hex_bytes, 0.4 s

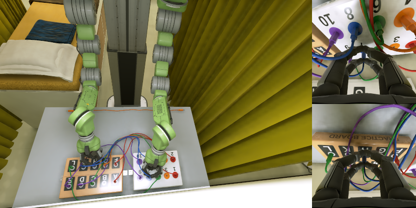R -177 778 141, 9 89 -45, 98 -1 18, 0, tips 18 -4 145, 18 5 146, -18 8 147, -18 -7 147. L 98 758 95, -7 89 -44, 99 0 -16, 0, tips 18 2 145, 18 -6 146, -18 -8 146, -18 8 147. Base. Camera 851, 14 84 53, 99 -16 0

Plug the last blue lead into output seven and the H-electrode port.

83B805873800800800FFF80080080080080080080080080080080080083F7FF86680A7F67FDFFF800800800800800800800800800800800800800800800
